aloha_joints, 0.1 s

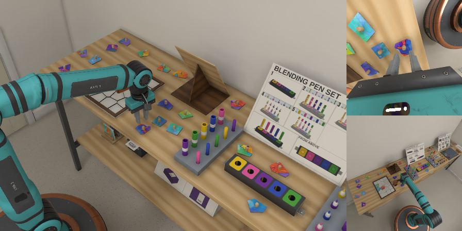R joints -23 -7 115 0 72 -88, 529 202 63, 0 0 -100, -93 -37 0, 27. Base. Camera 370 -842 1092, 19 69 -69, 96 -27 -1
[-0.410, -0.122, 2.010, -0.003, 1.251, -1.543, 0.24, 0.000, 0.000, 0.000]

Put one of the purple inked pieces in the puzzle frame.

[-0.403, -0.112, 2.038, -0.003, 1.212, -1.550, 0.24, 0.000, 0.000, 0.000]
